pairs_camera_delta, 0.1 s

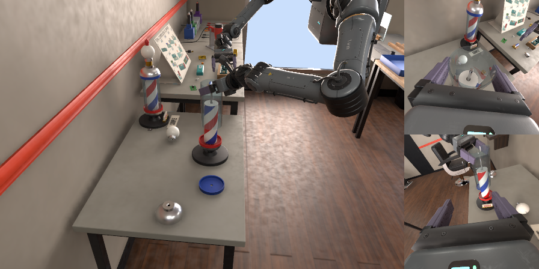R 106 -322 1420, -2 77 -64, -100 4 9, 90. L 38 -187 1196, -58 7 81, 74 -36 57, 92. Base. Camera 822, 0 -84 -54

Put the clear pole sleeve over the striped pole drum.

L: position x=+1 y=+36 z=+23 rotation rx=+0.0 ry=+0.0 rz=-0.1 grip=-6
